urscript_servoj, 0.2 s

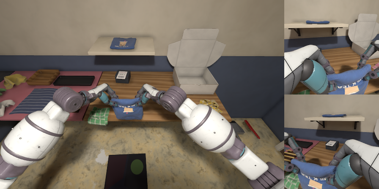R joints 46 32 -42 118 29 -61 63, 662 23 988, 10 57 -81, 99 3 15, 6, tips 20 40 154, 30 67 155, 6 67 155. L joints 32 41 -20 119 45 -57 45, 662 147 992, 13 -56 -82, -99 1 -16, 7, tips 20 -38 154, 29 -65 155, 5 -65 155. Torso joints 524. Base. Head 0 43. Camera 164 0 1504, 73 0 -68, 0 -100 0
servoj([0.7975, 0.5646, -0.7271, 2.0659, 0.5028, -1.0568, 1.1044]) # right
rq_move(241) # right
set_thumb([0.020, 0.040, 0.154]) # right
set_index([0.030, 0.067, 0.155]) # right
set_middle([0.006, 0.067, 0.155]) # right
servoj([0.5636, 0.7136, -0.3446, 2.0840, 0.7926, -0.9991, 0.7848]) # left
rq_move(240) # left
set_thumb([0.020, -0.038, 0.154]) # left
set_index([0.029, -0.065, 0.155]) # left
set_middle([0.005, -0.065, 0.155]) # left
set_torso([0.524])
set_base([0.000, 0.000, 0.0000])
set_head([-0.0008, 0.7521])

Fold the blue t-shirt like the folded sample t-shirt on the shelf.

servoj([0.8327, 0.5104, -0.7674, 2.0528, 0.4947, -1.1329, 1.1424]) # right
rq_move(254) # right
set_thumb([0.023, 0.058, 0.149]) # right
set_index([0.029, 0.055, 0.150]) # right
set_middle([0.006, 0.061, 0.153]) # right
servoj([0.5568, 0.7732, -0.3173, 2.0747, 0.8829, -1.0237, 0.7698]) # left
rq_move(255) # left
set_thumb([0.023, -0.057, 0.149]) # left
set_index([0.029, -0.053, 0.151]) # left
set_middle([0.006, -0.058, 0.152]) # left
set_base([0.000, 0.000, -0.0001])
set_head([-0.0031, 0.7521])
